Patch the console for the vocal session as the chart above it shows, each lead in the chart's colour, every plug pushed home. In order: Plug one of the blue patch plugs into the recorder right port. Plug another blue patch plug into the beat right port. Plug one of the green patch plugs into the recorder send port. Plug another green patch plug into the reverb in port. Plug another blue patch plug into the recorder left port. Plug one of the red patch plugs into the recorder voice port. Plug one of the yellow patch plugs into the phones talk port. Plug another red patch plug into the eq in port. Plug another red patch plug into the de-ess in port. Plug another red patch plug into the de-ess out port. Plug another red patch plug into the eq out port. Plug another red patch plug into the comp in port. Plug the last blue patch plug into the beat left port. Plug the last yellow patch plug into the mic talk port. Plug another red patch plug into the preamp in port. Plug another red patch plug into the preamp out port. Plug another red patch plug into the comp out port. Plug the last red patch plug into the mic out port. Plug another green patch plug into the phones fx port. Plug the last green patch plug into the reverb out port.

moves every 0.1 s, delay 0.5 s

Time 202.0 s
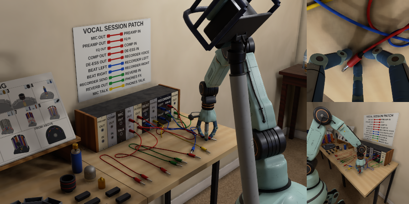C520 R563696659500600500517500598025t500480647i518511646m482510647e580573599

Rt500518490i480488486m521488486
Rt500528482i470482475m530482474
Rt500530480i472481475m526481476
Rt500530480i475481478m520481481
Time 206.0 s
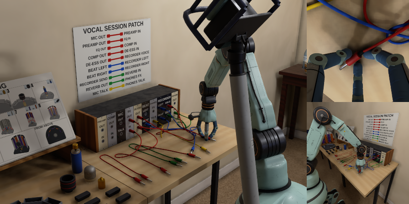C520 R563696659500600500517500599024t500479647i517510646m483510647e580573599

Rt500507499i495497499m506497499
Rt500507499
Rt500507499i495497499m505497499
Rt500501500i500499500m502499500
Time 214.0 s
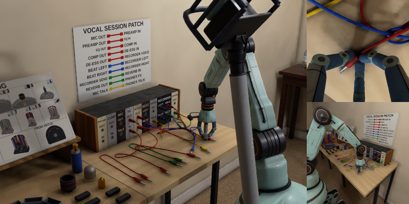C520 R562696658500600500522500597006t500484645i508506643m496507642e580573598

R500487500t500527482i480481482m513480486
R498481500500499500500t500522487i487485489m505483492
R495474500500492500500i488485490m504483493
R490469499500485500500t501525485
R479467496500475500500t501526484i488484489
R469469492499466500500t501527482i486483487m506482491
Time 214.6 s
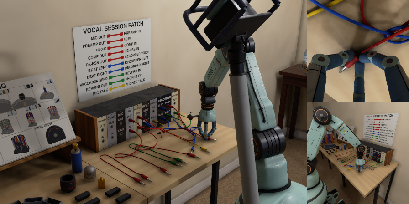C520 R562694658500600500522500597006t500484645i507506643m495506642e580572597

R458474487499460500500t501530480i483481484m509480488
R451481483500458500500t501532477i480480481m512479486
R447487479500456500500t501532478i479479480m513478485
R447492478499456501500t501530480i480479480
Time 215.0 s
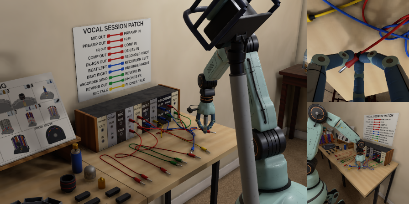C520 R559683658500600500506500600007t500484645i508506644m495506642e582569590

R446496477499455501500t501529480m512477485
R446499477499456501500
R445501476499456500500
R445503477499456501500t501530479i482479481m512478485
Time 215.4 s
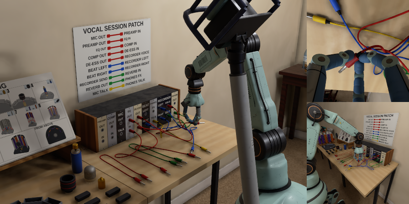C520 R540672652500600501448500586006t500484645i507506643m495506642e580568586

R446506478499456501500
R446507479500456501500t500529482i474483475m525484477
R445509479500456501500
R447511481499457501500
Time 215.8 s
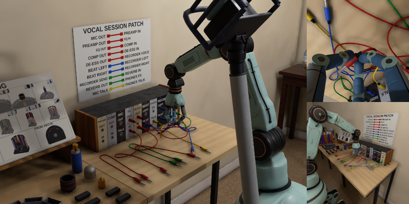C520 R516671641500600500406500535006t500484645i507506643m494505642e572571588

R450513485499460501500
R454514489500463501500
R461515493500471501500t500527483i475482476
R467516497500480501500
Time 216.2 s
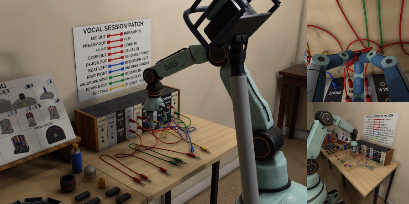C520 R492673632501600500405501468006t500484645i506506643m495506642e559578590

R475515502500490501500
R482513504500496501500
R489509504t500525485i477484479m521483480
R494505503t500520489i483487486m515487487
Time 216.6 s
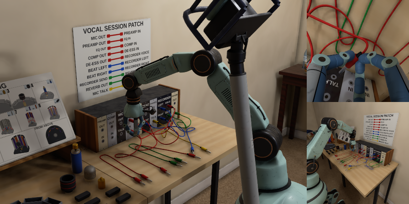C520 R471679626501600500438500421005t500485645i506506643m496507642e544589592

R498502502
hold
Rt500520489
R500500500
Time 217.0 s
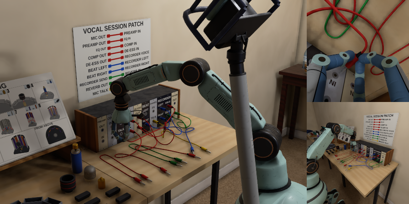C520 R461685626500600500451500413005t500485645i506506643m496507642e537598594

hold
hold
hold
hold
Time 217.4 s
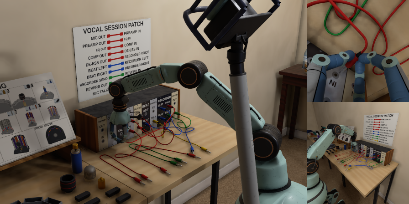C520 R460686627500600500450500413006t500485645i506506643m495507642e537598594

hold
hold
hold
hold
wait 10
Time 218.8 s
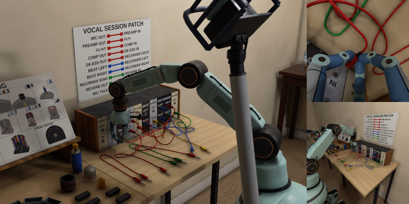C520 R460686627500600500450500413006t500485645i506506643m495507642e537598594

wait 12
R500500500500501500500
R498501501501503501500
R496502502502505502500
R496502502502506502500
R496501503
R496500503501501501500
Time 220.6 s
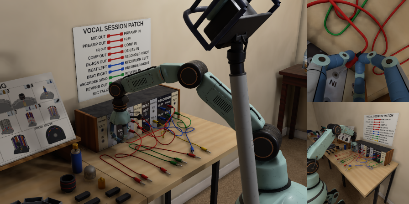C520 R460686627500600500450500413006t500485645i506506643m495507642e537598594

R496500504
R496500504501500502500
R496500503503500503500
R497499502503500503500
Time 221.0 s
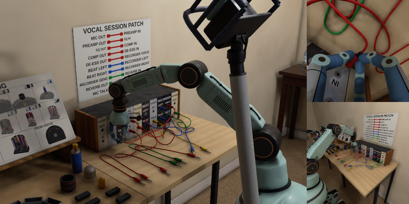C520 R459686628498600502444501417006t500485645i506506643m495507642e536599594

hold
hold
hold
hold
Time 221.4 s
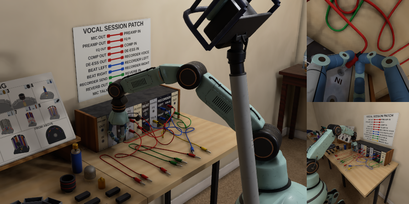C520 R457686630496600504444501417006t500485645i506506643m495507642e536599594

hold
hold
R498500502504500505500
R497500503508500509500
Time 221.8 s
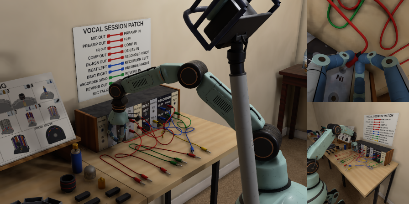C520 R456686630494600506444501417006t500485645i506506643m495507642e537598594

R497499503510500510500t500521488i481486484m516486485
R496499503510500510500t500522487i479486483m518486484
Rt500517491i486489489m512489490
R498499501502500503500t500505498i499497499m499497500
Rt500497501i509503503m490502504
R499500501t500496501i509503503m488503504
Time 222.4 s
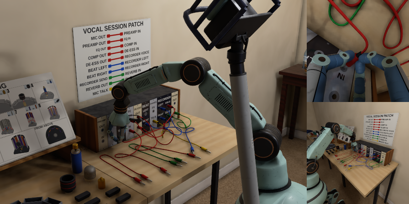C520 R456686631484598515444504417006t500485645i506506643m496507642e540593592

Rt500496501i509503503m489503503
R500501500501500500500t500497501i506502502m494501501
R501502499504496502500t500499501i502501501m498500501
R502502499508493505500
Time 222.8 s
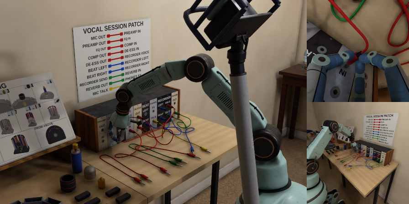C520 R455686632478595520443505418008t500484646i509507644m493507643e542591590

R503502498510495507500t500501500
R503503497509498508500
R501502498506500506500
hold
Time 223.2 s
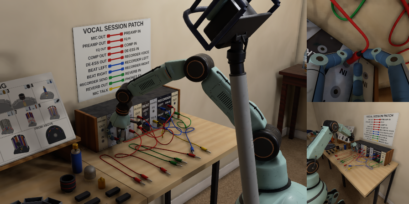C520 R454686632477595522445506417023t500480647i517510647m483509646e543590590

R500500500
Rt500506500i495497500m505497500
hold
Rt500501500i495497500m505497500
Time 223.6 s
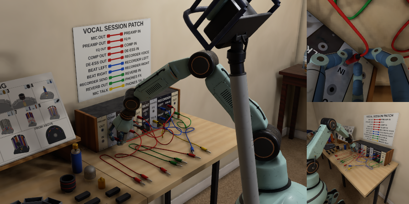C520 R455687631466588532448511415023t500480647i517510647m483509647e546586588

Rt500499499i495497500
Rt500504498i498499499m503499498
Rt500517493i485491491m515491491
Rt500527485i474485479m527484479
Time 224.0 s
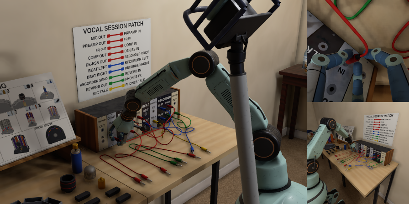C520 R455687632466588533448512416016t500483648i514508647m486508647e546586587

Rt500532479i468480469m534480469
Ri470481471m530479471
Ri471481472
R499499500m527479473
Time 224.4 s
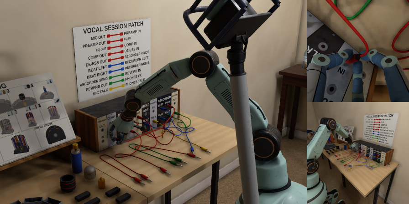C520 R455687632466588533448512416011t500484647i510507646m490507646e546586587

R498499501
R496499503
R493499505
R490499508
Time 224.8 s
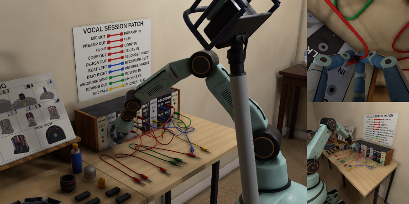C520 R455687632466588533448512416006t500485646i507506644m495508644e546586587

R488499510
R487499510500499501500
R491498507
R494498505
hold
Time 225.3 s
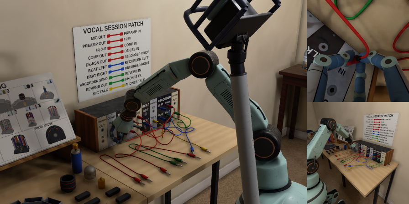C520 R455687632467589533447512416006t500486646i508506644m496508644e545587588

hold
R497498501
R499498498t500529481i470481473m525479474
R500498498t500522487i478485482m519485483
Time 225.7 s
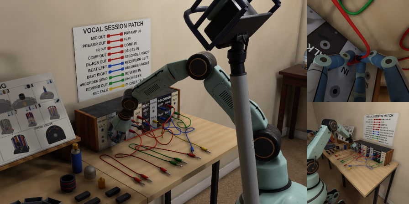C520 R453687634467589532448511416006t500486646i508507645m497509643e544588589

Rt500507496i495495495m503495496
Rt500496500i508502501m490502502
Rt500495501i510503502m488503503
Rt500496501i511503503m487503504
R500500500t500497500m492500502
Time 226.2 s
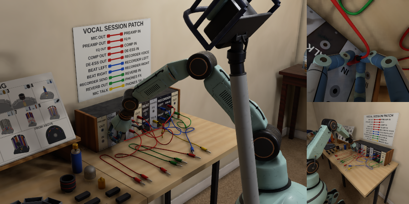C520 R453687634467588533448511416006t500486646i507506644m496509644e545587589

Rt500499500i502501501m497499501
Rt500501500i499500500m500499500
hold
hold
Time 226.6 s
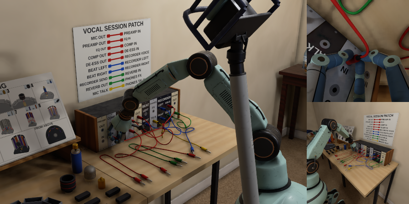C520 R453687634466588533448511415019t500481647i514508646m487510646e545587588

R501499499499500499500
R501497499498500498500
R503494499497500496500
R505491498495500494500
R507488498493501493500
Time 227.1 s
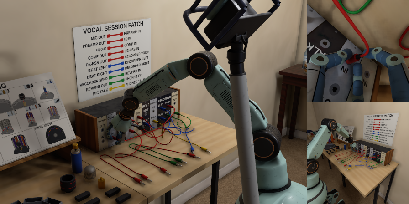C520 R453687634466588533448511415024t500481647i518510647m483510647e545587588

R511487497491504493500
R515486497490510494500
R519485498489516495500
R524486500488525496500
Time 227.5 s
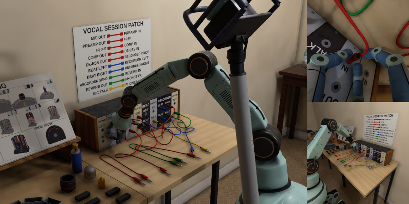C520 R454685633471591528449510415024t500481647i517510647m483510647e545587589

R529487501487533496500
R533488501488541496500
R535490502489545496500
R536492503491547496500
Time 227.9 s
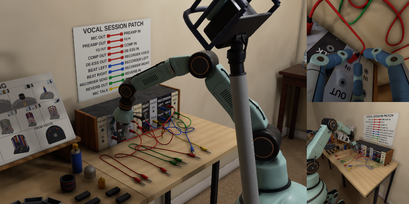C520 R461678632482597518437503422023t500481647i517510647m483510647e547586590

R538494504493548496500
R538496504496547497500
R538497503498547498500
R537499503499548499500
